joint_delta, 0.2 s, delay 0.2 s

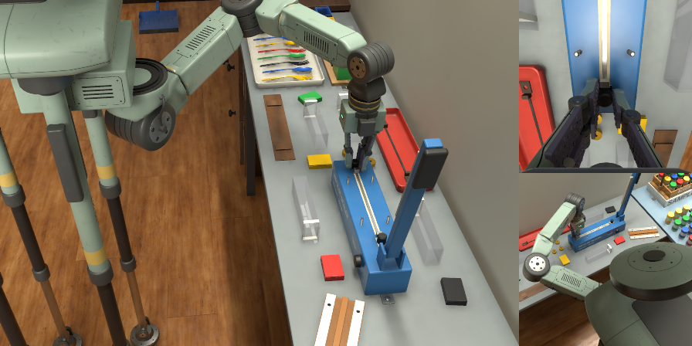R joints -50 108 82 108 70 92 -148, 684 -51 94, -1 0 -100, -100 1 1, 15. Torso joints 585. Base. Camera 354 -1019 921, 9 75 -66, 99 -11 1

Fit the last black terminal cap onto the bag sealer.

R498500500504503496494514 B500500500
